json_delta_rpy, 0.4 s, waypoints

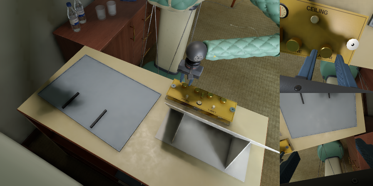R 736 -80 1365, 0 0 -100, 0 -100 0, 110. L 547 354 921, 0 0 -100, 7 -100 0, 36. Camera 1184 457 1660, -49 -30 -82, -53 85 1

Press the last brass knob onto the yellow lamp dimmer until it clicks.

{"right": {"position": {"x": 0.1, "y": -0.1, "z": -0.2}}, "left": {"position": {"x": -17.6, "y": -0.4, "z": 68.3}, "rotation": {"roll": 0.0, "pitch": 0.1, "yaw": 0.0}}}
